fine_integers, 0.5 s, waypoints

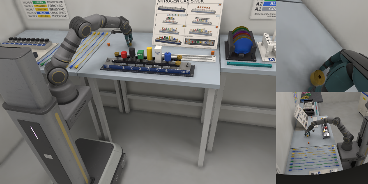R 587 -222 864, 0 0 -100, 100 0 0, 26, tips 12 13 104, 13 66 106, 5 36 62. Base. Camera -700 -709 1509, 74 27 -62, 27 -96 -9
58652,-22234,86390,22222,22183,-17,2551,1240,1286,10448,1271,6573,10558,476,3621,6196,0,0,0

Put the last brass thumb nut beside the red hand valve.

58663,-22237,86405,22219,22182,-19,1236,1252,2114,10453,1285,5473,10564,472,3623,6209,2,-12,-1
